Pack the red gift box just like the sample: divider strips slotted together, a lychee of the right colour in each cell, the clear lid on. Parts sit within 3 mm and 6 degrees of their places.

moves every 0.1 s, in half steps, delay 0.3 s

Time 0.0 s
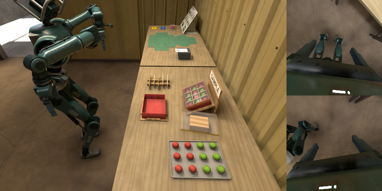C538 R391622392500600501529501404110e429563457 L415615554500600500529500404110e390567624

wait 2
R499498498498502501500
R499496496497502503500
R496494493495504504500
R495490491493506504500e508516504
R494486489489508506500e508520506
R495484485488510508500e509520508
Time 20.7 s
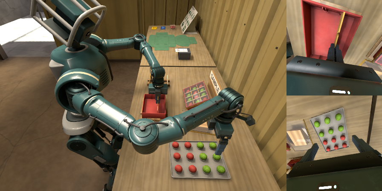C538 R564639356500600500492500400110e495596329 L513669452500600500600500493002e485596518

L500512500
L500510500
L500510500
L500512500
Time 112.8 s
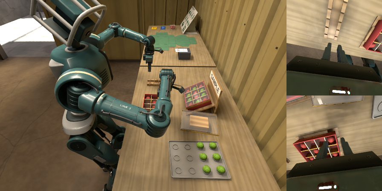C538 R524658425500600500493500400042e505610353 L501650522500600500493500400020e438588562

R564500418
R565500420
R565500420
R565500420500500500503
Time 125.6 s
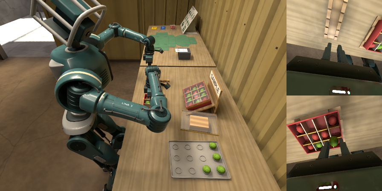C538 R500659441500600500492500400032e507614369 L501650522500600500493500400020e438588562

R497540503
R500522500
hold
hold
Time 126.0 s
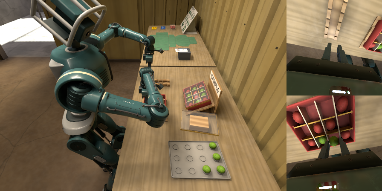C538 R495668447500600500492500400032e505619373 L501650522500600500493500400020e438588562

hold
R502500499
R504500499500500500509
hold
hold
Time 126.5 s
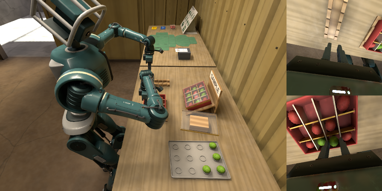C538 R495670447500600500492500400032e505620373 L501650522500600500493500400020e438588562

hold
R500496500
R499480498
R503460495
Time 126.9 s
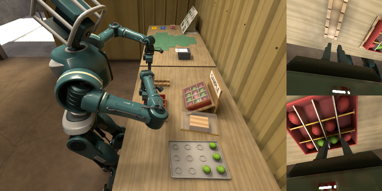C538 R496670447500600500492500400041e505620372 L501650522500600500493500400020e438588562

R515444476
R533442452500500500503
R547462430e500466427
R555484417
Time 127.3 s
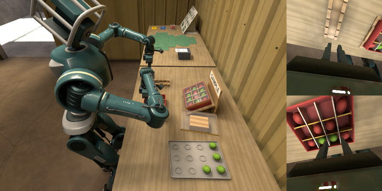C538 R497663444500600500492500400041e506616370 L501650522500600500493499400020e438588562

R557498410
R558500412
R558500412
R558500412
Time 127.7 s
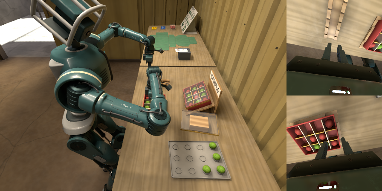C538 R508657428500600500492500400044e504611353 L501650522500600500493499400020e438588562

R558502412
R557502410
R557500410
R558500412
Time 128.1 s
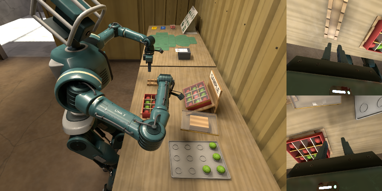C538 R521657409500600500492500400044e498608337 L501650522500600500493499400020e438588562

R560500411e475482462
R558500412500500500503
R558500412
R558500412500500500500
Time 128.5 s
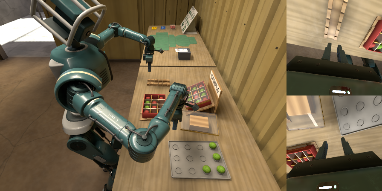C538 R534658389500600500492500400044e492605327 L501650522500600500493500400020e438588562

R558500412
R560500411
R558500412
R558502412
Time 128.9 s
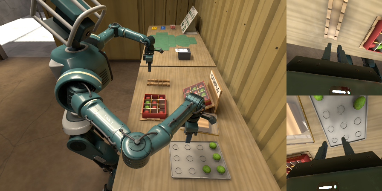C538 R546658370500600500492500400047e488604323 L501650522500600500493500400020e438588562

R551522423e509498510
R542544436e511506513
R525554460e511516513
R510550486e505516509
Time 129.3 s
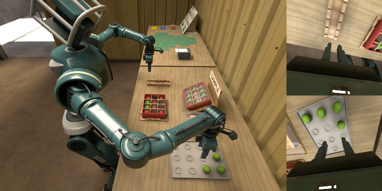C538 R558659352500600500492500400047e489603323 L501650522500600500493500400020e438588562

R502530499
hold
hold
hold
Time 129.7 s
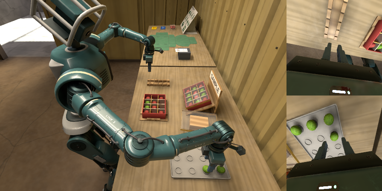C538 R562669346500600500492500400047e490606325 L501650522500600500493500400020e438588562

R500514500
R502530499
R500536500
R500532500
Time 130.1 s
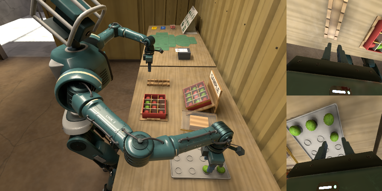C538 R562670347500600500492500400047e490606325 L501650522500600500493500400020e438588562

R500520500
hold
R500500500
R500500500500500500483
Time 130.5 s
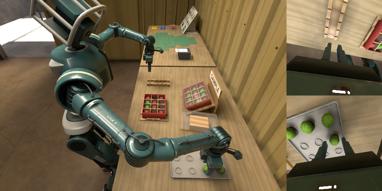C538 R562676347500600500492500400047e490609327 L501650522500600500493500400020e438588562

hold
R500500500
hold
hold
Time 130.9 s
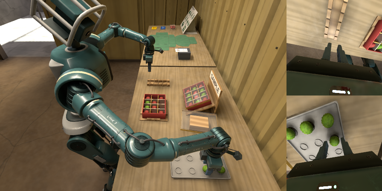C538 R562676347500600500492500400034e490609327 L501650522500600500493500400020e438588562

hold
R500478500
R499454503
R495430510
R489418525
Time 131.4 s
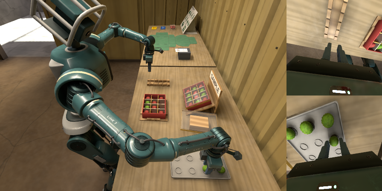C538 R562676347500600500492500400032e490608326 L501650522500600500493500400020e438588562

R479434553
R466460578
R460482593e509494508
R458494598
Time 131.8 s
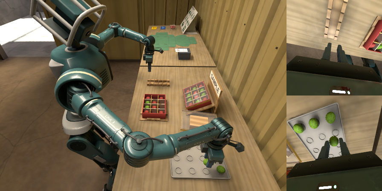C538 R560661350501600500492500400032e489604324 L501650522500600500493500400020e438588562

R457500600
R456502598
R456500598
R458500598
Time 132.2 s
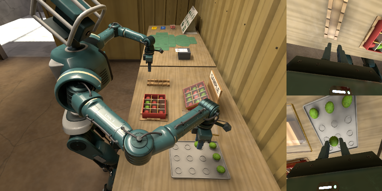C538 R551657370501600500492500400032e491604326 L501650522500600500493500400020e438588562

R458500599e528506541
R458500598e530504547
R458500598e530508553
R458500598500498500500e530510560
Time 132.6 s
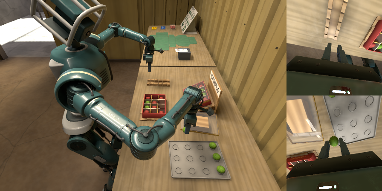C538 R542658392500600500492500400032e497606334 L501650522500600500493500400020e438588562

R457500600e530508566
R458500598
R458500598
R458500598
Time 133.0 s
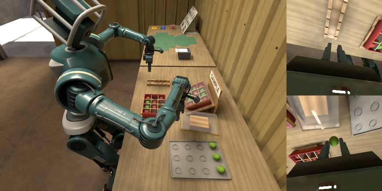C538 R533658413500600500493500400032e503608347 L501650522500600500493500400020e438588562

R458500598500500500500
R456500598
R457500600
R458500599e502498592
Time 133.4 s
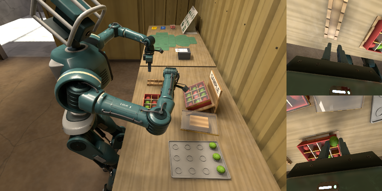C538 R524658434500600500493500400032e507610364 L501650522500600500493500400020e438588562

R458504598e497496587
R460510591
R470530569
R483546539
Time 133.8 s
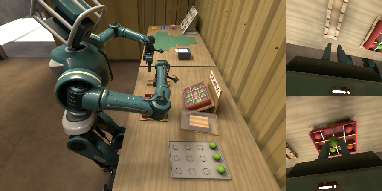C538 R514658455500600500493500400032e508610384 L501650522500600500493500400020e438588562

R495548516
R499540503
R500522500
hold
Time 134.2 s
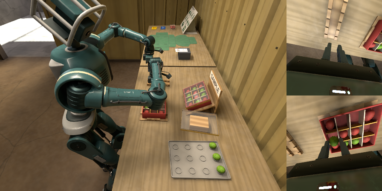C538 R509665468499600499493499400032e505614394 L501650522500600500493500400020e438588562

R500500500
hold
R500500500499500498509
hold
hold
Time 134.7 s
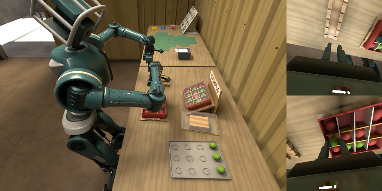C538 R509669468500600500493500400032e505616393 L501650522500600500493500400020e438588562

hold
R500496500
R502478499
R506458494
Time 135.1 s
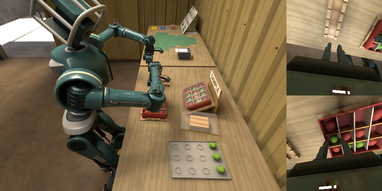C538 R509669468500600500493500400041e505615393 L501650522500600500493500400020e438588562

R524450469501500497500
R542452442501500496503
R559470422499500496500e516476426
R565490416499500496500e511482423
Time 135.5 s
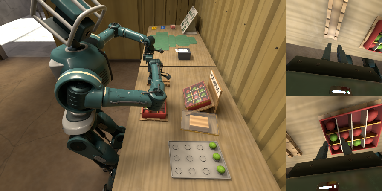C538 R511662466501600500493500400041e506612391 L501650522500600499493499400020e438588562

R567500413
R567500413499500496500
R568500411
R566500412499500496500
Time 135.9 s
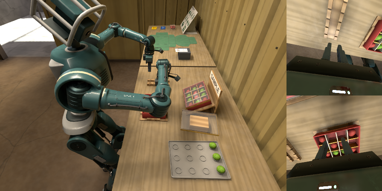C538 R524658448504600500493500400044e509609375 L501650522500600500493499400020e438588562

R567500413501500496500
R569500413501500496500
R567502413499502496500e490484449
R566502412499502496503
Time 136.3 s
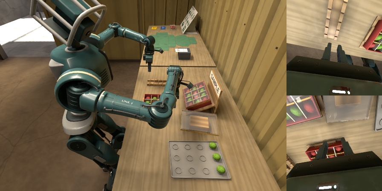C538 R539658429507600500493500400044e507608360 L501650522500600499493499400020e438588562

R568500411499500496500
R567500413501500496500
R567500413501500496500
R567500413498500494500
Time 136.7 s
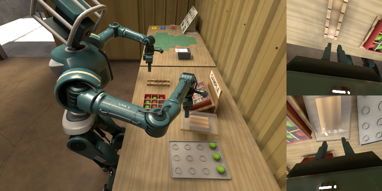C538 R553658410510599499492500400047e505605349 L501650522500600500493500400020e438588562

R567500413498500494500
R565502414
R561520422501500496500
R553538435500500494500e501508504
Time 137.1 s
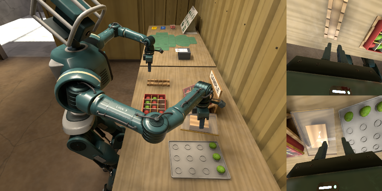C538 R568658391513599499493500400047e503604344 L501650522500600500493500400020e438588562

R533550458e499512504
R514548485499500496500
R502532499
hold
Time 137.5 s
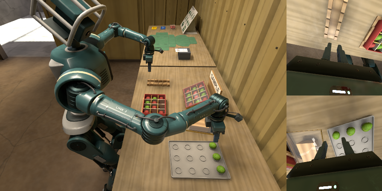C538 R578665377516599499492500400047e503606344 L501650522500600500493500400020e438588562

hold
hold
R500516500
R500530500
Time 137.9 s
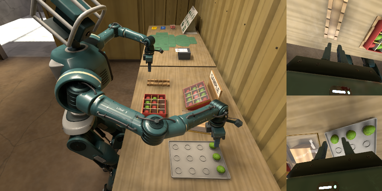C538 R579669377517599499492500400047e502607345 L501650522500600500493500400020e438588562

R500536500
R500532500
R499520503
hold
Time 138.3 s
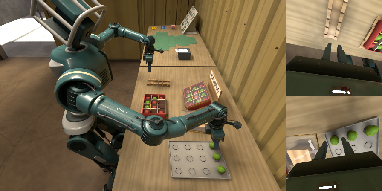C538 R579674377517599499492500400047e502610346 L501650522500600500493500400020e438588562

hold
R500500500500500500483
hold
hold
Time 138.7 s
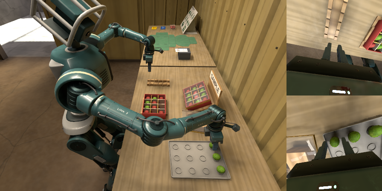C538 R579676377517599499492500400047e502611346 L501650522500600500493500400020e438588562

hold
hold
hold
R500478500
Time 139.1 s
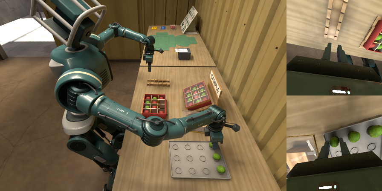C538 R579676377517599499492500400032e502611346 L501650522500600500493500400020e438588562

R498452501
R489426510
R473416521
R450434539e490470470
R428464557
